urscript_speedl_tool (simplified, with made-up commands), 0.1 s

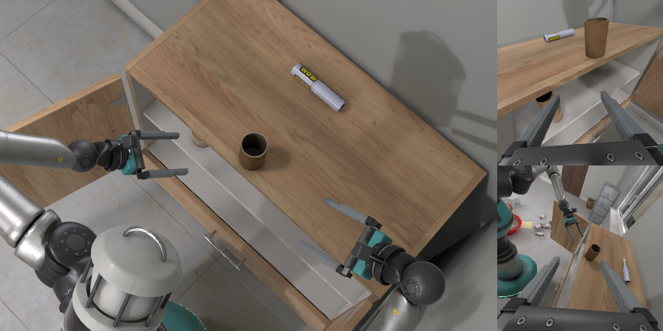R 191 1123 300, -63 54 56, 51 -26 82, 80. L -85 1374 530, 85 47 22, 25 0 -97, 80. Camera 2166, 5 94 34, 100 -6 0

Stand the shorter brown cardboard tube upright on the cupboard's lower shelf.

right: speedl(in_tool([0.000, 0.000, 0.000, 0.00, 0.00, 0.00]), a=5)
right: rq_move(0)
left: speedl(in_tool([0.193, 0.049, 0.016, -0.44, -0.12, 0.26]), a=5)
left: rq_move(0)
